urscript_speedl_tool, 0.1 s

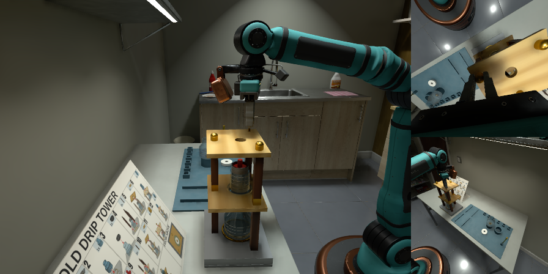R 126 201 704, 1 100 -1, -26 0 -97, 19. Camera 562, -1 33 94, 100 2 0

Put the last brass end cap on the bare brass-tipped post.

speedl(in_tool([-0.006, -0.001, 0.017, 0.00, 0.00, 0.00]), a=5)
rq_move(254)
